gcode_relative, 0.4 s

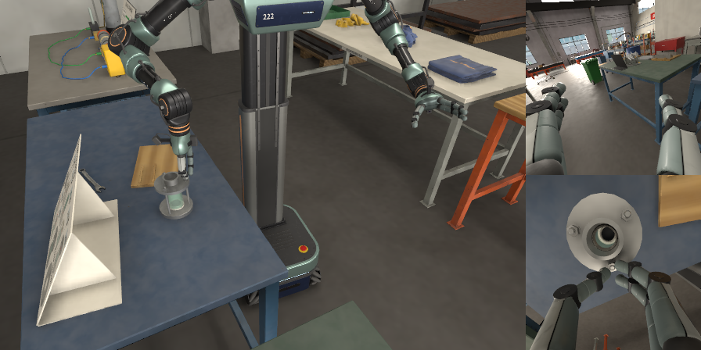R 312 -416 136, 0 0 -100, -94 35 0, 5, tips 0 -12 146, 12 10 147, -12 10 146. L 467 381 248, 91 -40 -7, -41 -87 -28, 126, tips 0 75 145, 12 -74 147, -12 -74 147. Base. Camera 1243 -519 808, -75 29 -60, 36 93 0

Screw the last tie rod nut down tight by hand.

T1 G91 G1 X1.0 Y0.1 Z-8.9 A0.2 B0.1 C-1.1 S2.3
T1 M100 (thumb) 0.0 5.2 -1.0
T1 M100 (index) 0.0 -2.3 -1.1
